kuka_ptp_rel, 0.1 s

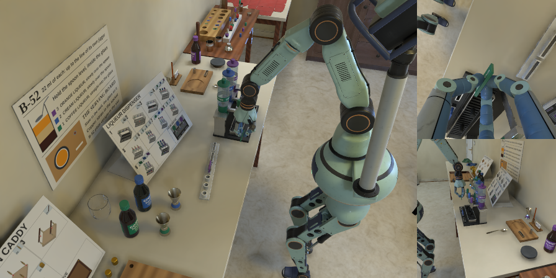R joints -2 17 123 0 29 3, 402 13 92, 7 1 -100, 100 -2 7, 2, tips 0 -12 146, 5 4 145, -7 4 145. Torso joints 288. Base. Camera 242 1126 1094, 20 -71 -68, -96 -27 0

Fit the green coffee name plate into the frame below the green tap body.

PTP_REL {A1 3.56, A2 -0.09, A3 1.60, A4 2.46, A5 -2.48, A6 -5.35}
GRIP(0.0)
